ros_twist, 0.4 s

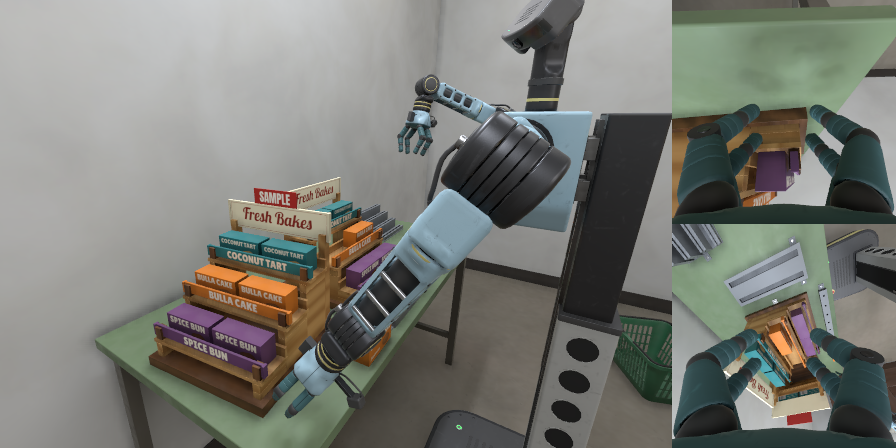R 442 -278 412, 9 23 -97, -93 37 0, 54, tips 18 -35 131, 19 35 131, -19 34 131, -19 -35 131. L 340 513 39, 56 1 -83, 2 100 3, 51, tips 19 34 131, 19 -33 131, -19 -33 131, -19 33 131. Base. Camera 4 895 532, 52 -80 -31, -84 -54 0

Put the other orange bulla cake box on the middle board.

right_twist: {linear: {x: 0.001, y: 0.000, z: 0.000}, angular: {x: 0.00, y: 0.00, z: 0.00}}
right_gripper: {position: 0.054}
right_thumb: {thumb_x: 0.000, thumb_y: 0.000, thumb_z: 0.000}
right_index: {index_x: 0.000, index_y: 0.000, index_z: 0.000}
right_middle: {middle_x: 0.000, middle_y: 0.000, middle_z: 0.000}
right_ring: {ring_x: 0.000, ring_y: 0.000, ring_z: 0.000}
left_twist: {linear: {x: -0.021, y: -0.142, z: 0.045}, angular: {x: 0.42, y: 0.36, z: -0.80}}
left_gripper: {position: 0.057}
left_thumb: {thumb_x: 0.000, thumb_y: 0.000, thumb_z: 0.000}
left_index: {index_x: 0.000, index_y: 0.000, index_z: 0.000}
left_middle: {middle_x: 0.000, middle_y: 0.000, middle_z: 0.000}
left_ring: {ring_x: 0.000, ring_y: 0.000, ring_z: 0.000}
cmd_vel: {linear: {x: 0.000, y: 0.000}, angular: {z: 0.000}}
